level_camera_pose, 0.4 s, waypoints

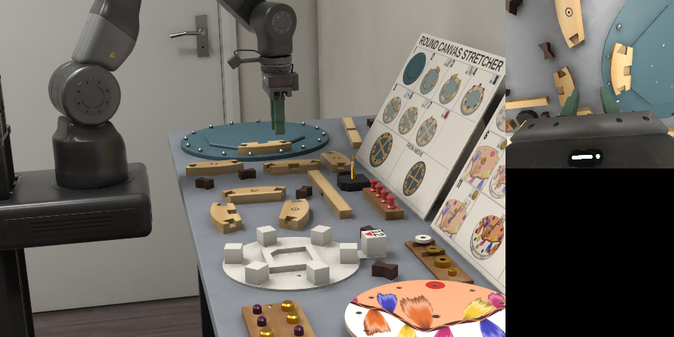R 36 405 1757, 0 100 0, -12 0 99, 39. Base. Camera 488, -1 27 96, 100 5 0
R509601689500600500488500599039 B500500500

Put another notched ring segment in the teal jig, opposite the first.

R515605677500600500485500599039
